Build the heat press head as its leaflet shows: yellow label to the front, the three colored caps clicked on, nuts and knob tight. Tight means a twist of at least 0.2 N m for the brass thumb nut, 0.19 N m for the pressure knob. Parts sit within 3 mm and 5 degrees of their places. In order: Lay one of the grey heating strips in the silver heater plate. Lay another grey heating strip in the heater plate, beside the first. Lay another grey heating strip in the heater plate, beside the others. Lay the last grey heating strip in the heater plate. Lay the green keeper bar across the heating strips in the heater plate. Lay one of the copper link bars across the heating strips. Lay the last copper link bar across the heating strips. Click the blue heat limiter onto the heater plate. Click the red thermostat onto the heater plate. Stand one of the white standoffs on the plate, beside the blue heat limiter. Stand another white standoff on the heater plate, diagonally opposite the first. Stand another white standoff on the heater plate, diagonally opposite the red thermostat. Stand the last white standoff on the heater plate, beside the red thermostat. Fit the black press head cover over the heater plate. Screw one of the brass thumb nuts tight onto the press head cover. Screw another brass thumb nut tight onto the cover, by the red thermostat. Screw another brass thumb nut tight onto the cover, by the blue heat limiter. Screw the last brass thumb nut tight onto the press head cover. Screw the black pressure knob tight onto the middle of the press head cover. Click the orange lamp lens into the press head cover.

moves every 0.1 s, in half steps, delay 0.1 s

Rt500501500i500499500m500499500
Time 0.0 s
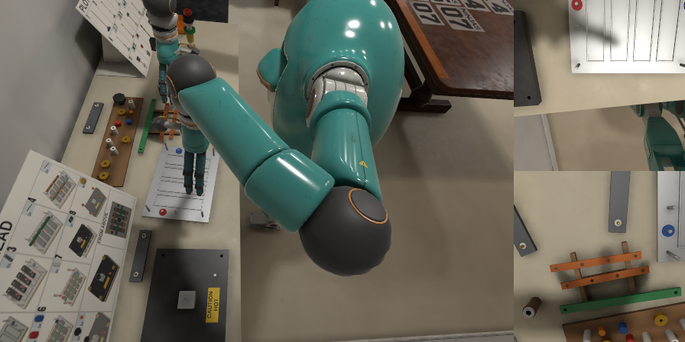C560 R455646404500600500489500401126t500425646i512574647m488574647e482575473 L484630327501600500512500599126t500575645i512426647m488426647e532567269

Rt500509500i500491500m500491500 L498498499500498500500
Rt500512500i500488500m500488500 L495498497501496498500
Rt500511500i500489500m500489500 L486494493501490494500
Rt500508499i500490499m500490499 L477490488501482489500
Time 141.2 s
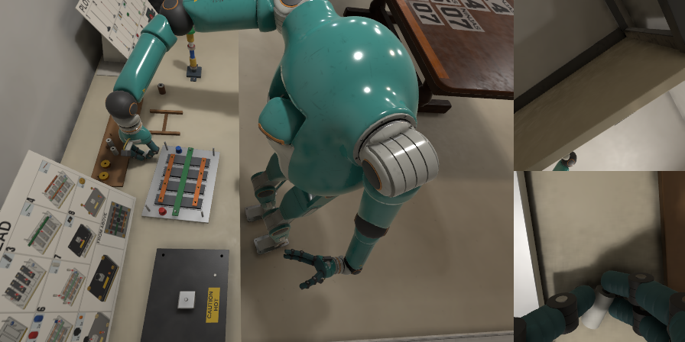C560 R429693366500600499400500506005t500489644i512509645m488514646e457613432 L562734286402484487520442421126t500575645i512426647m488426647e605672309

R500482500i500499500m500491497
R500464500500506500500
R498448504500514500500
R496438512500520500500
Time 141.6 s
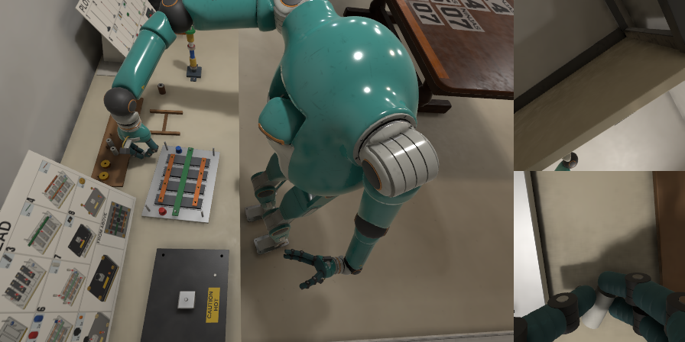C560 R429689365500600499400500507004t500489644i512507644m488514647e456611433 L562734286402484487520442421126t500575645i512426647m488426647e605672309

R494436520498522499500
R490450533499524497500
R488470545501522498500
R485488551500520500500
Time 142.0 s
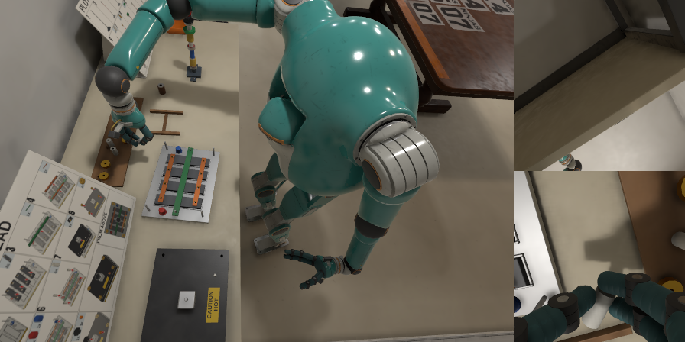C560 R427677370500600498403500523004t500489644i512507644m488514647e456604439 L562734286402484487520442421126t500575645i512426647m488426647e605672309

R486498549500518500500
R489510535501512498500
R495520518501506498500
R498520508500504500500i500499499m500490496
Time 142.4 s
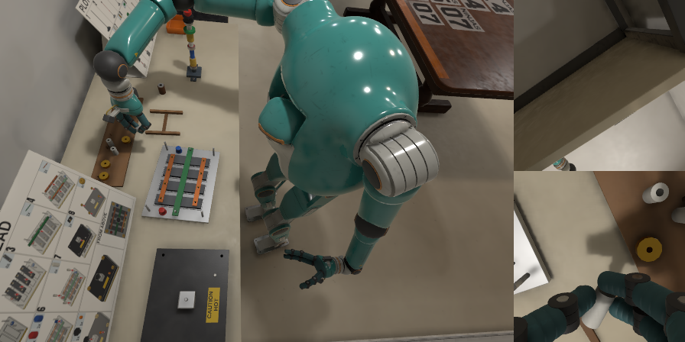C560 R425676379500600499406501535004t500489644i512507644m488514647e457603446 L562734286402484487520442421126t500575645i512426647m488426647e605672309

R499510502
hold
hold
R502500501490500511500
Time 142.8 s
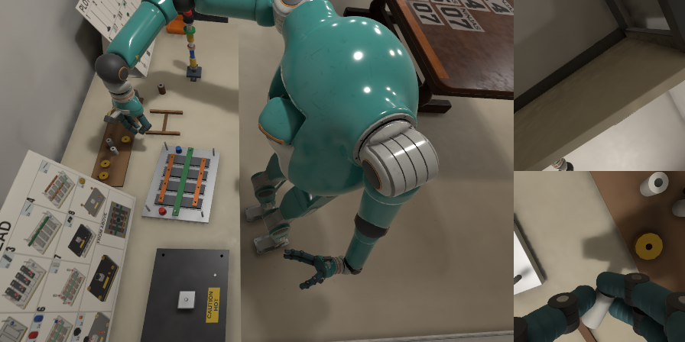C560 R424678380500600498407501537004t500489644i512506643m488514646e458604447 L562734286402484487520442421126t500575645i512426647m488426647e605672309

R503500504479500523500
R503502506475500527500
R504502505473500526500
R504502505473500526500
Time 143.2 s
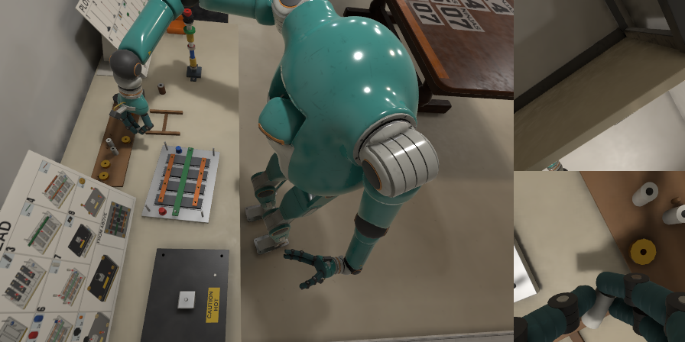C560 R424679381484597484408491538004t500489644i512506643m488514646e463604459 L562734286402484487520442421126t500575645i512426647m488426647e605672309

R504504505473500526500e531502554
R504506505474500525500
R504506505474500525500
R504508505473500526500
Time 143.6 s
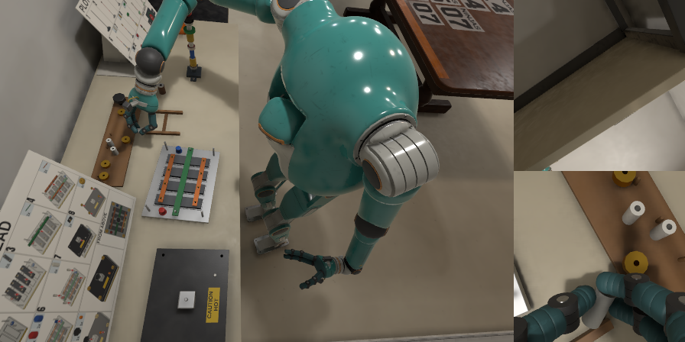C560 R425679381468589467410483540004t500489644i512506643m488514646e468605468 L562734286402484487520442421126t500575645i512426647m488426647e605672309

R504508505473500526500
R505510503473500526500
R504510502476500526500
R504510502476500524500
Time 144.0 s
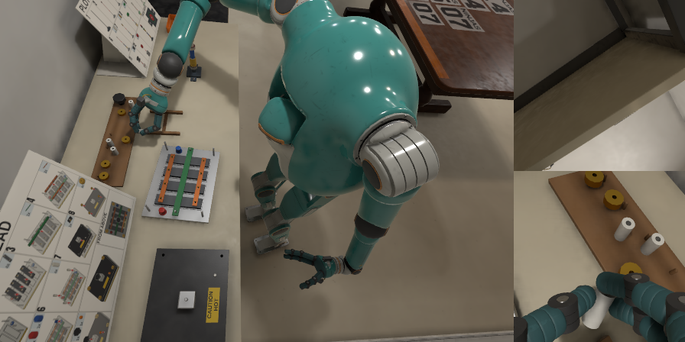C560 R425680381453573451414474545004t500489644i512506643m488514646e476612477 L562734286402484487520442421126t500575645i512426647m488426647e605672309

R505508496478498520500e560580524
R506510497481498519500e586618517
R504512502479500523500e616644506
R501516507476500526500e628638487
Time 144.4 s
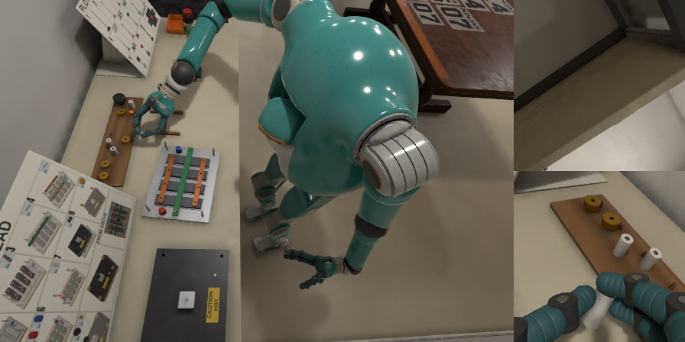C560 R426682381443556440418469548004t500489644i512506643m488514646e489629482 L562734286402484487520442421126t500575645i512426647m488426647e605672309

R500516509473502526500t500505499i500500501m500489496e618614473
R501518507476502526500e593584469
R501522503485502515500
R500518500495502506500
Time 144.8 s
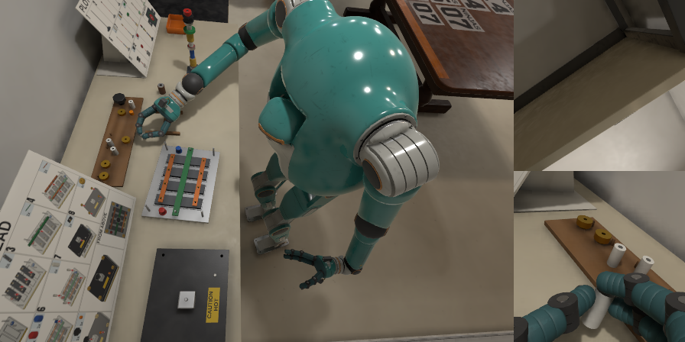C560 R426685382435533432424464555004t500488645i512506644m488513646e513653478 L562734286402484487520442421126t500575645i512426647m488426647e605672309

R501518498t500507497i500499499m500489496
R501518498
R500514500e506508492
R500508500t500507498i500500501m500490497e506508492
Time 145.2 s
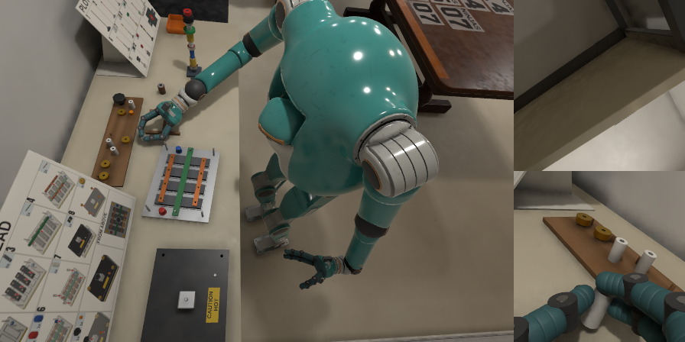C560 R426689382433530432426464557004t500488645i512505643m488513646e516657475 L562734286402484487520442421126t500575645i512426647m488426647e605672309

Rm500490496
Rt500507497m500489496
Rt500506497m500490496
Rt500504498i500502500m500492497
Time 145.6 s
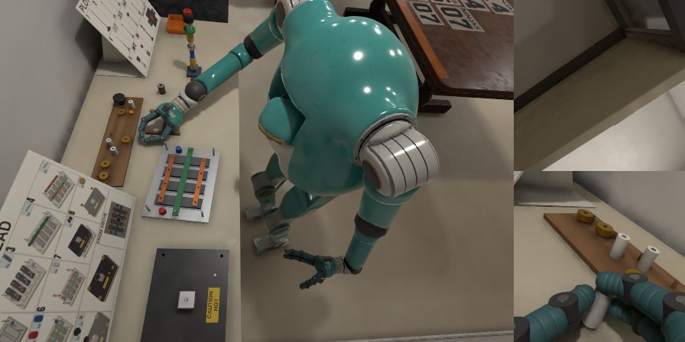C560 R426690382433530432426464557004t500488645i512506645m488513647e517657475 L562734286402484487520442421126t500575645i512426647m488426647e605672309

Rt500503499i500503501m500494498
R500502500t500503499
R500504500t500504499m500493498
Rt500505498m500493497
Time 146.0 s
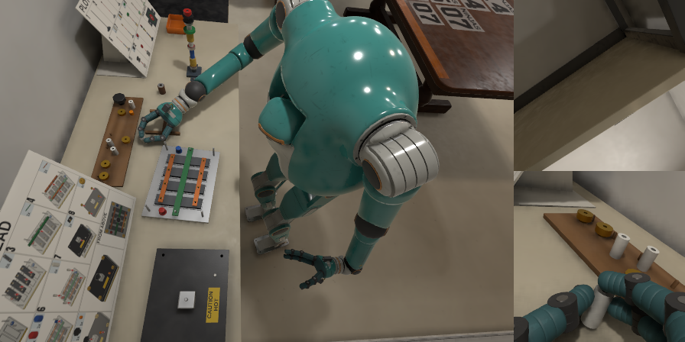C560 R426690383433530432426464557006t500487646i512508645m488513647e517657475 L562734286402484487520442421126t500575645i512426647m488426647e605672309

hold
Rt500504499
hold
Rt500503499m500495498
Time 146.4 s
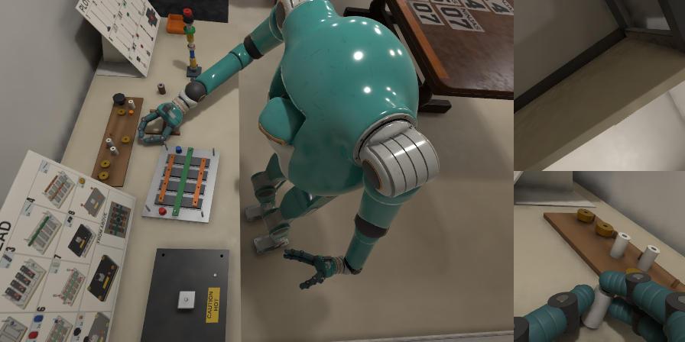C560 R426690382433530432426464557006t500488646i512508645m488513646e517657475 L562734286402484487520442421126t500575645i512426647m488426647e605672309

Rt500501500m500499500
Rt500499500i500501500m500501500e505504496
Rt500498500i500503500m500502500
Rt500496500i500504500m500503500
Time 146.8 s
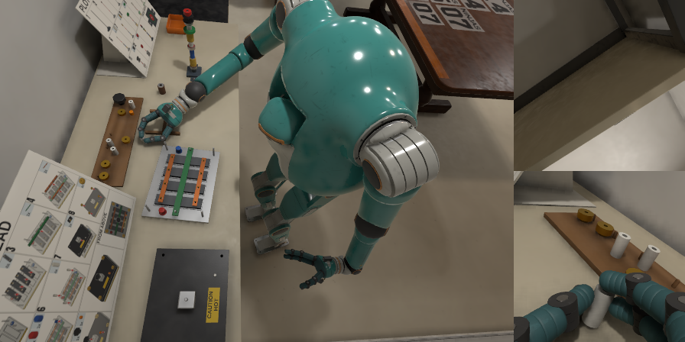C560 R426690382433530432426464556007t500487646i512508645m488514647e517658475 L562734286402484487520442421126t500575645i512426647m488426647e605672309

Rt500495499i500506500m500504499
Rt500493500i500508501m500506500
Ri500508501m500503500
Rt500497500
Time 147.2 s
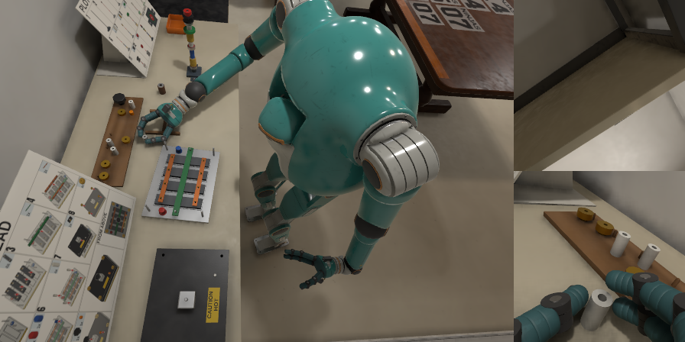C560 R426690383433530432426464557017t500482645i512514646m488518646e517658474 L562734286402484487520442421126t500575645i512426647m488426647e605672309

hold
hold
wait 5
R500496500
R500478500
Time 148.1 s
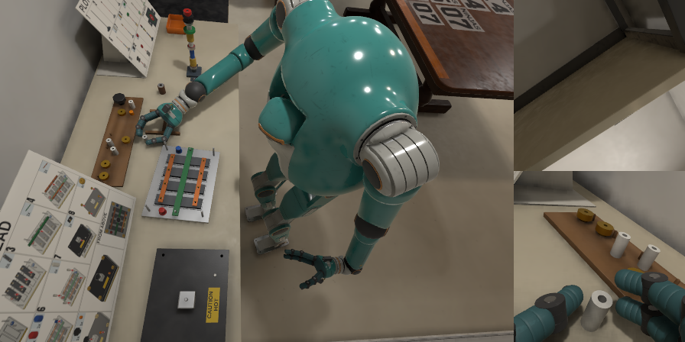C560 R426690382433530432426464557023t500479646i512519646m488520647e517658474 L562734286402484487520442421126t500575645i512426647m488426647e605672309

R498460499501500498500
R499452497513500489500
R497452496523500478500
R496456495524498474500
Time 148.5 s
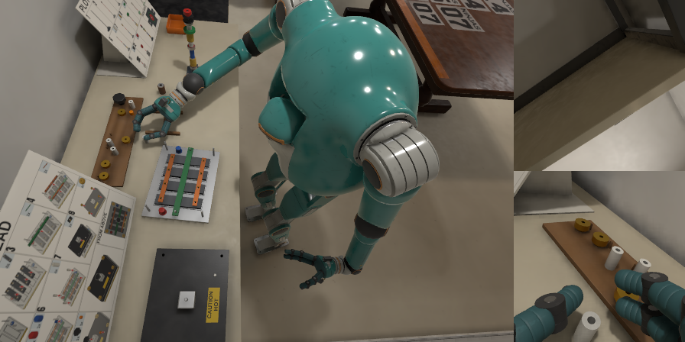C560 R426680382436541435423465554023t500479646i512520646m488520647e512653477 L562734286402484487520442421126t500575645i512426647m488426647e605672309

R496468498525498473500
R496476498527500474500
R497484496527500474500
R497490496527500474500
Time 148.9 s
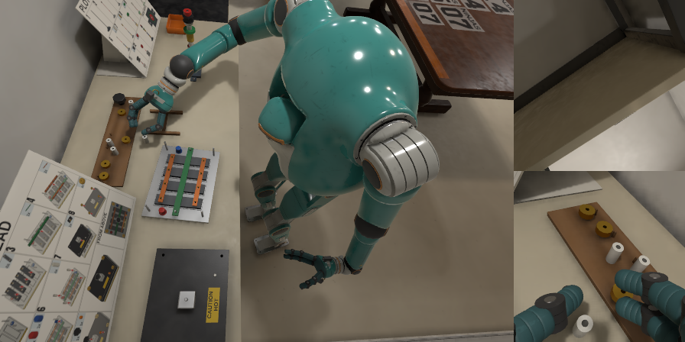C560 R426676382445561443417470548023t500479646i512520646m488520647e500646478 L562734286402484487520442421126t500575645i512426647m488426647e605672309

R495494497527500474500
R495496497527500474500e438474463
R495498497527500474500
R496500495527500474500
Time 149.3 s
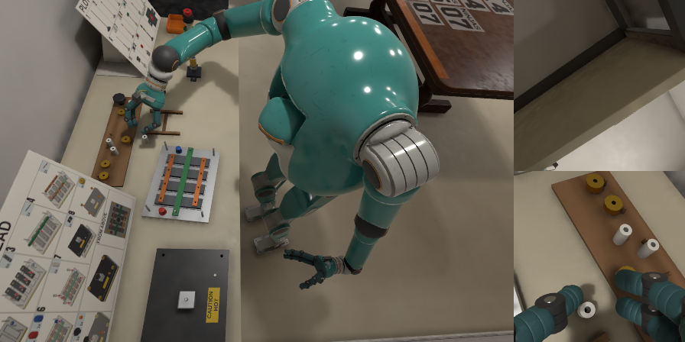C560 R425675381459581458412478543023t500479646i512520646m488520647e487639472 L562734286402484487520442421126t500575645i512426647m488426647e605672309

R496500495527498474500
R496500495527498474500
R496500495527500474500
R496500495524502474500
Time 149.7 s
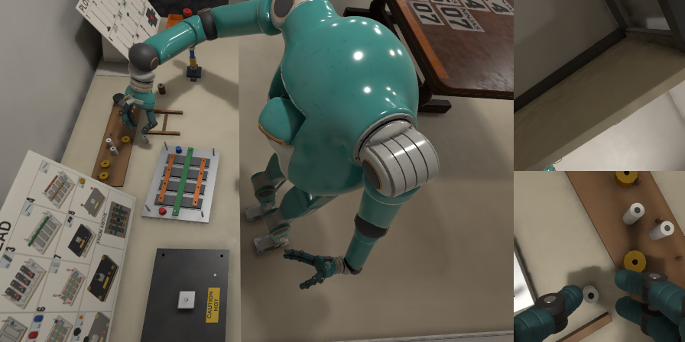C560 R425676381479595478408489538023t500479646i512520646m488520647e472632458 L562734286402484487520442421126t500575645i512426647m488426647e605672309

R496502495524500474500
R497502496527500474500
R497500496525500477500
R497498496514500487500
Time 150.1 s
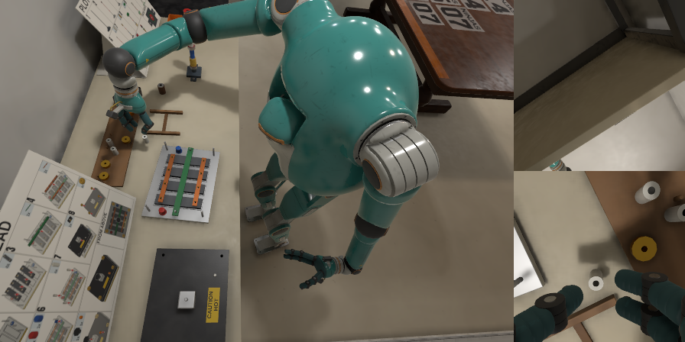C560 R424676380498600497407499537023t500479646i512520646m488520647e465628446 L562734286402484487520442421126t500575645i512426647m488426647e605672309

R498500499505500496500
hold
hold
hold
Re494482508
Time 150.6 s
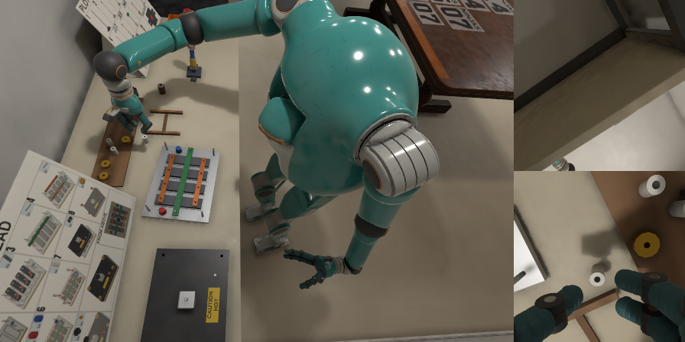C560 R424676380500600499407500537023t500479646i512520646m488520647e464627444 L562734286402484487520442421126t500575645i512426647m488426647e605672309

Re486460513
Re484450514
R500498500e486448511
Re486448509
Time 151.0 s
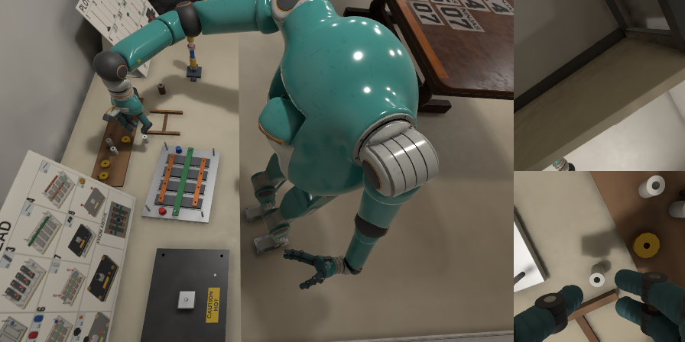C560 R424676380500600499407500537023t500479646i512520646m488520647e461618446 L562734286402484487520442421126t500575645i512426647m488426647e605672309

Re488448505
Re489450503
Re490450502
R499500502e494466499
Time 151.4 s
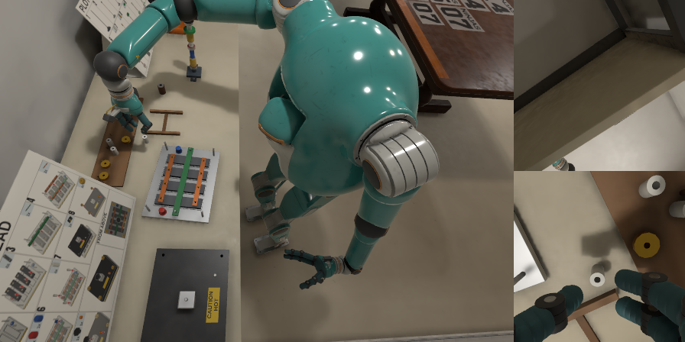C560 R424676380500600499407500537023t500479646i512520646m488520647e459609447 L562734286402484487520442421126t500575645i512426647m488426647e605672309

Re497484501
hold
hold
hold
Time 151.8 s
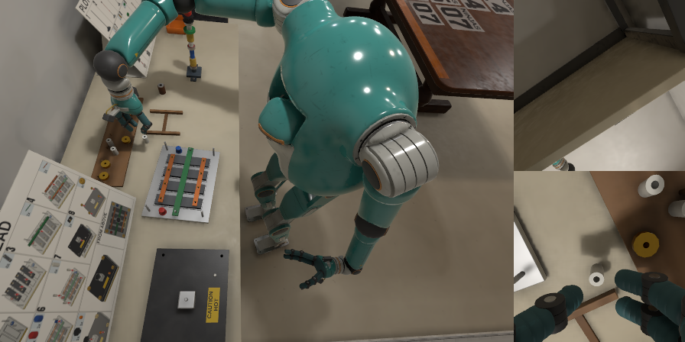C560 R424676380500600499407500537023t500479646i512520646m488520647e458605447 L562734286402484487520442421126t500575645i512426647m488426647e605672309

R500486500t500501500i500499500
R500476500500504500500
R502478501500522500500
R505492503500540500500
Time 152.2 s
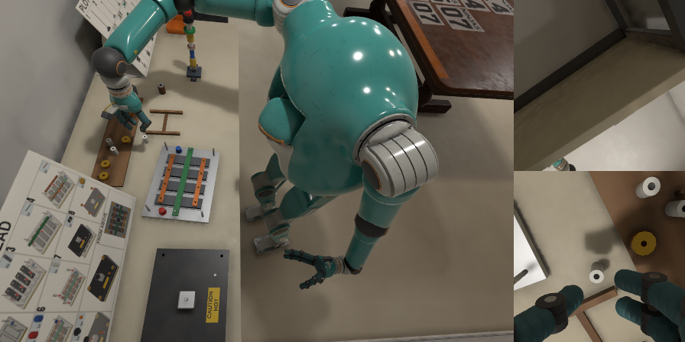C560 R424673380500600499407500538022t500480645i512519646m488520647e458603447 L562734286402484487520442421126t500575645i512426647m488426647e605672309

R506502505500560500500
R505510507501574498500
R504514505501582498500
R504516502500584500500
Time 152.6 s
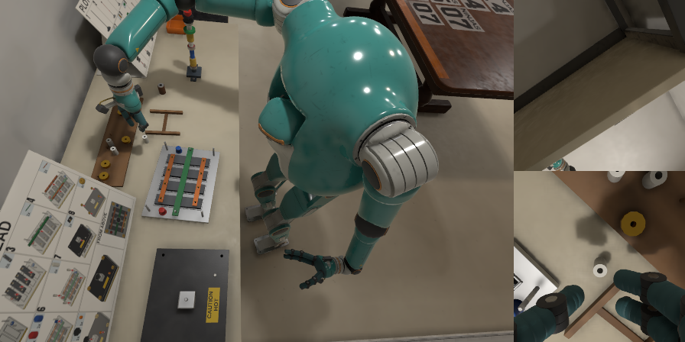C560 R425673382500600499431500572022t500480645i512519646m488520647e458604449 L562734286402484487520442421126t500575645i512426647m488426647e605672309

R502516501498578499500
R500516500498568499500
R500518500500546500500
R500518500500526500500
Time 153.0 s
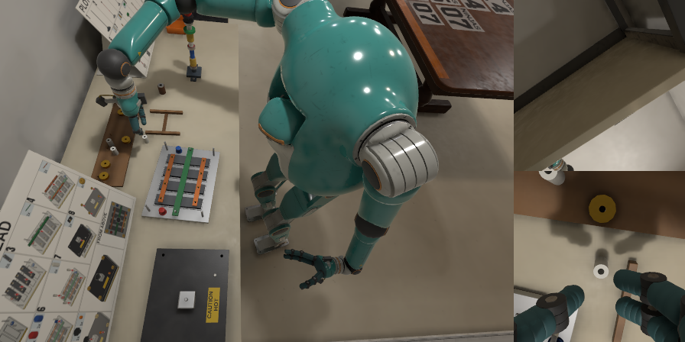C560 R426676382500600499481501598022t500480645i512519646m488520647e459607449 L562734286402484487520442421126t500575645i512426647m488426647e605672309

R500512500
hold
hold
hold
R500502500
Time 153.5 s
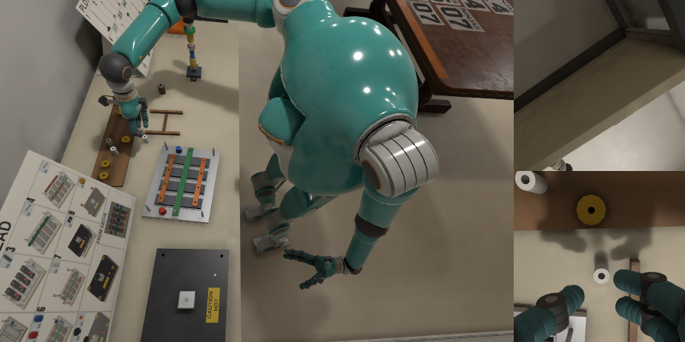C560 R426679382500600499493501600022t500480645i512519646m488520647e459608449 L562734286402484487520442421126t500575645i512426647m488426647e605672309

R501512498502500501500
R501526498
R501536498
R501540498502500501500
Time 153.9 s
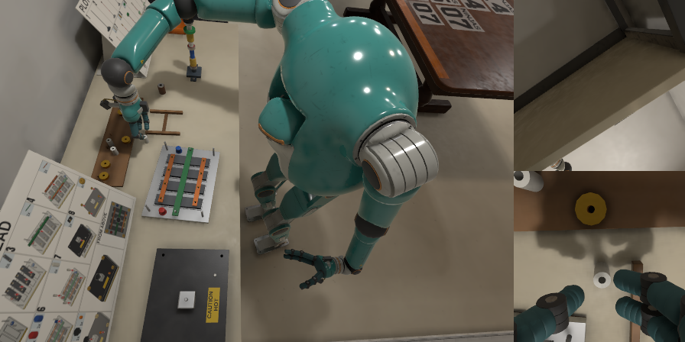C560 R426684381500600499493501600022t500480645i512519646m488520647e459610448 L562734286402484487520442421126t500575645i512426647m488426647e605672309

R500536500
R500528500
R500514500
R500504500
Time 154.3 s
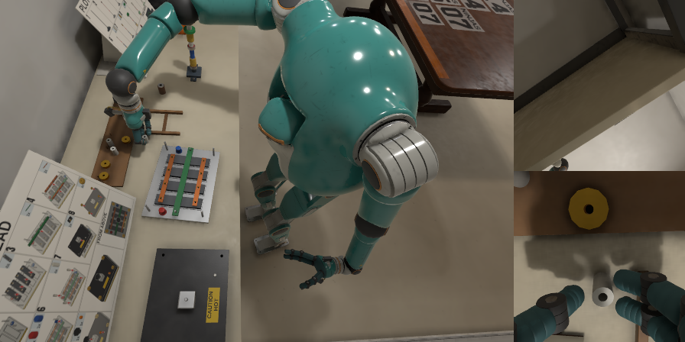C560 R426690381499600500493500600022t500480645i512519646m488520647e459613446 L562734286402484487520442421126t500575645i512426647m488426647e605672309

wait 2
Rt500505500i500496500m500495500
hold
Rt500505500i500495500m500495500
Rt500505500i500495500m500495500
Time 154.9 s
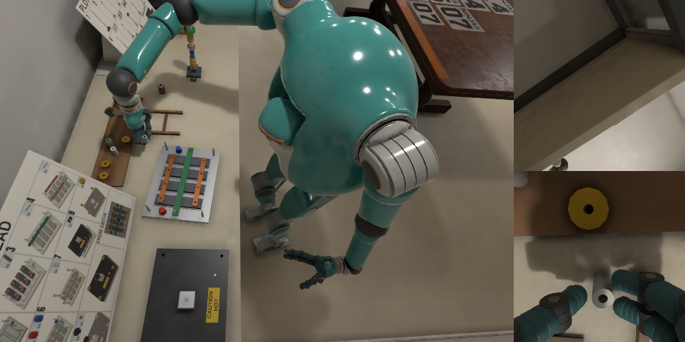C560 R426690381499600500493500600015t500484645i512516646m488516647e459613446 L562734286402484487520442421126t500575645i512426647m488426647e605672309

Rt500505500i500495500m500495500
Rt500505500i500495500m500495500
Rt500501500i500495500m500495500
Rt500503499i500499499m500498499
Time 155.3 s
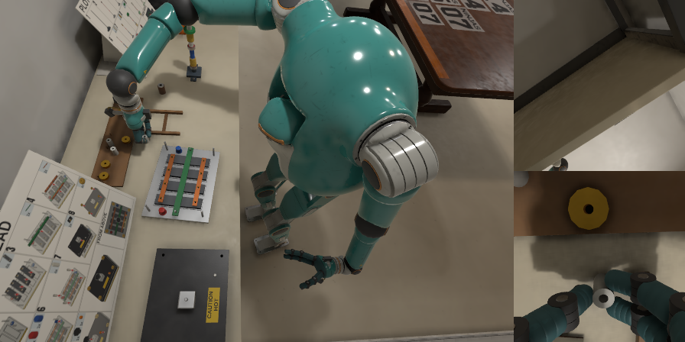C560 R426690381499600500493500600007t500488646i512512647m488512647e459613446 L562734286402484487520442421126t500575645i512426647m488426647e605672309

Rt500506497i500497498m500496498
Rt500509496i500496498m500496498
R500492500i500495498m500495498
R500478500i500494498m500494498
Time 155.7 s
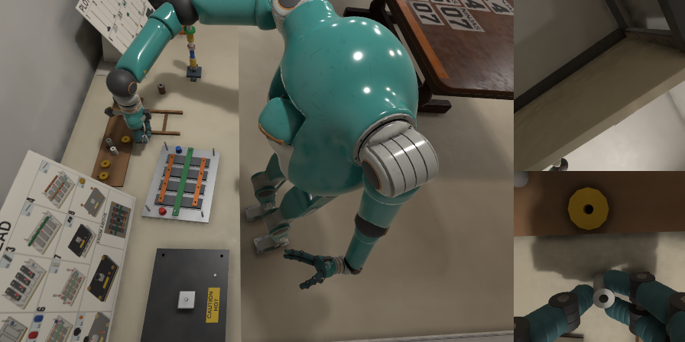C560 R426690381499600500493500600005t500489645i512511646m488511647e459613446 L562734286402484487520442421126t500575645i512426647m488426647e605672309

R501458498
R506440497500498500500
R517430493
R530434486501496498500
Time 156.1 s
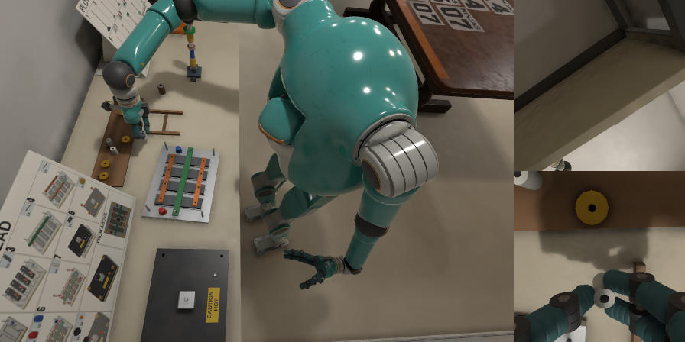C560 R427679381499600500492500600005t500489645i512511646m488511647e459607448 L562734286402484487520442421126t500575645i512426647m488426647e605672309

R544450480501496498500
R560472475500496500500
R566490473
R561498473501498498500
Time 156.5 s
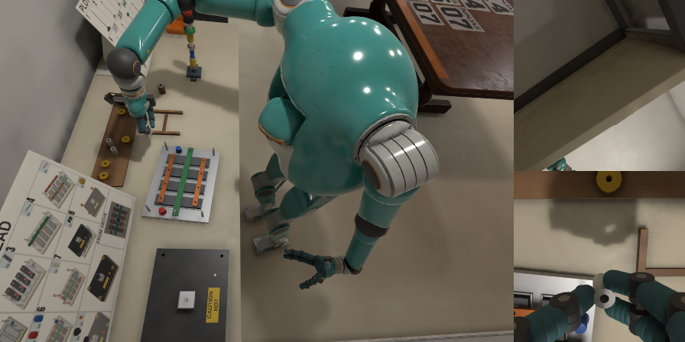C560 R436670377499600500490500599005t500489645i512511646m488511647e458604449 L562734286402484487520442421126t500575645i512426647m488426647e605672309

R547506479501496498500
R529516488
R513518496
hold
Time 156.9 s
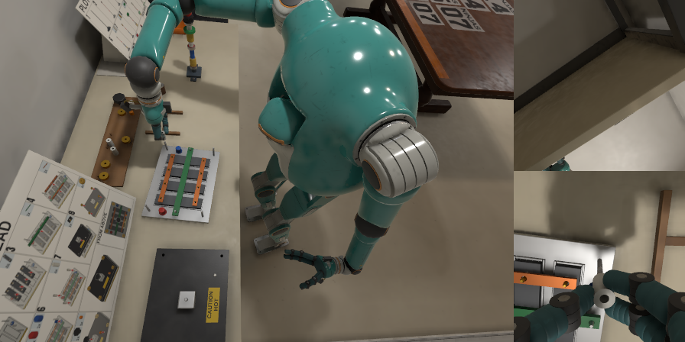C560 R446672373499600501488499599005t500489645i512511646m488511647e458606447 L562734286402484487520442421126t500575645i512426647m488426647e605672309

hold
hold
R496506498503500499500
R495510497504500500500
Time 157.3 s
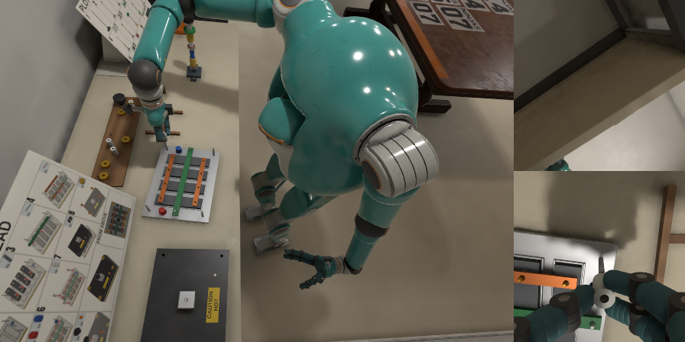C560 R446673373499600501488499599005t500489645i512511646m488511647e458607446 L562734286402484487520442421126t500575645i512426647m488426647e605672309

R496508498504500500500
R497508501504500500500
R498510499504500500500
R500510500
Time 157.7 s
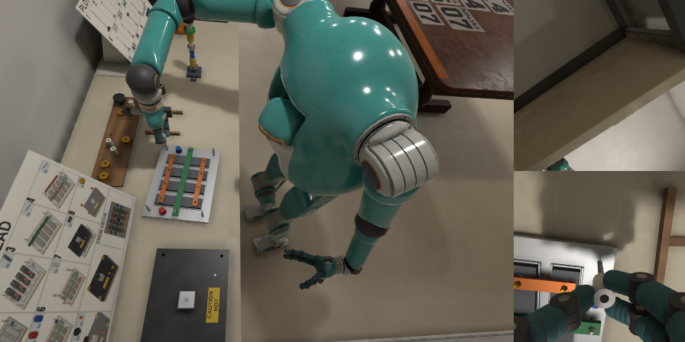C560 R446675373499600504488496599005t500489645i512511646m488511647e457608444 L562734286402484487520442421126t500575645i512426647m488426647e605672309

R500510500
R500510500
R500506500
hold
